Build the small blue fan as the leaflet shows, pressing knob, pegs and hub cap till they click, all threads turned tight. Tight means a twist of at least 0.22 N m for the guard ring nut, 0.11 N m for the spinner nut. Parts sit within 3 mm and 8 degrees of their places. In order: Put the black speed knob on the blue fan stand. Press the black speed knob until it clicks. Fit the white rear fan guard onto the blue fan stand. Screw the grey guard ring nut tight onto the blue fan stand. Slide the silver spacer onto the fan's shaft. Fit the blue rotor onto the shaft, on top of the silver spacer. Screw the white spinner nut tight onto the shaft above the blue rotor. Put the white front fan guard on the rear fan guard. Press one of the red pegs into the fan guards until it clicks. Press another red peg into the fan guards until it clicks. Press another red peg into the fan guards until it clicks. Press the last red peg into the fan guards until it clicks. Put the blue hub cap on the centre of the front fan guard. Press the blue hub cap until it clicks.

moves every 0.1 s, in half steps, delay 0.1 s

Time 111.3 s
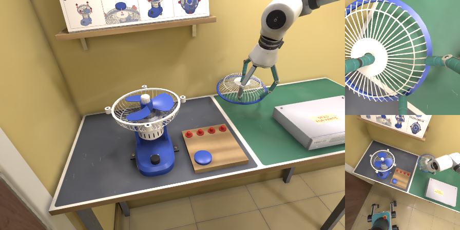C534 R564590412495595531515532406084t500445699i541524699m463522699e631489335

R415404432498500501500
R406414427i487480497e479484516
R400424423e469484523
R396430421e462488527
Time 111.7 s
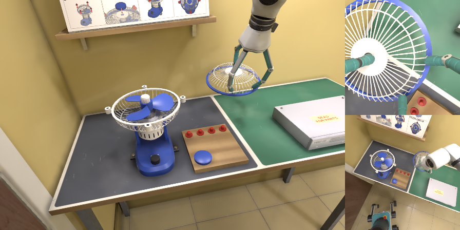C534 R550576401495595531515531406084t500445699i541523699m463522699e630486336

R394436420i488480497m508485498
R392440420
R389444420
R389446420t500521497i474495495m527491494
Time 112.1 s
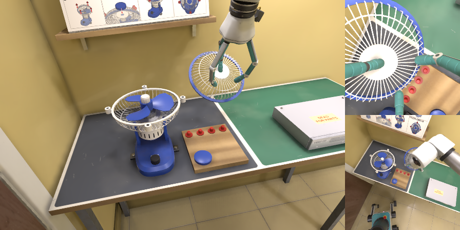C534 R535567391495595531515531406061t500460698i534509698m466513698e623485341

R387448420t500492502i506516503m495513502
R405454434
R438470456
R470484479
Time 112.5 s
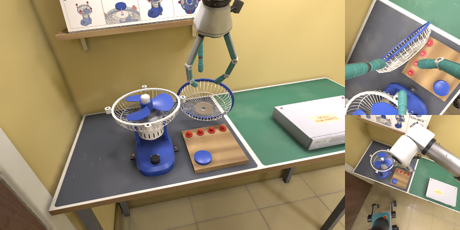C534 R517558378495595531515531406064t500460699i533519699m467519699e610485347

R491492491498500501500
hold
hold
hold
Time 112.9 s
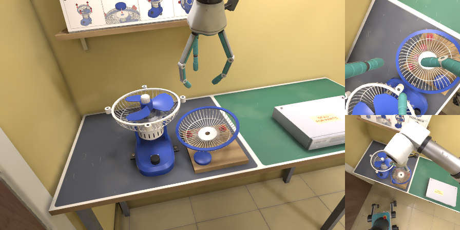C534 R514557376495595530515530406069t500459699i536520700m465521699e607485348

hold
hold
hold
hold
